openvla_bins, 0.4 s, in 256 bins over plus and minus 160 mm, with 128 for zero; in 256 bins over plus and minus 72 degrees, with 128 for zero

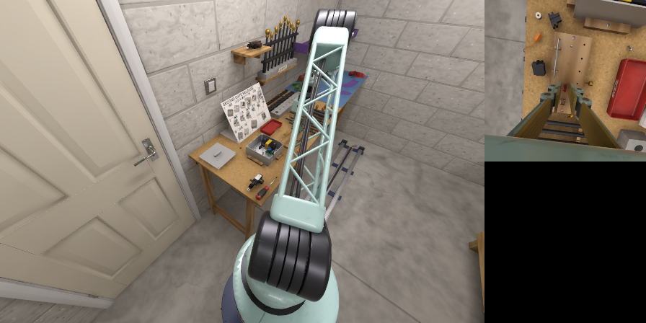R 391 -216 1260, 0 68 73, -78 -46 43, 21. Base. Head -51 47. Camera 1652, 0 -68 -73

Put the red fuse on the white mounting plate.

127 133 133 128 128 128 30 128 128 128 128 128
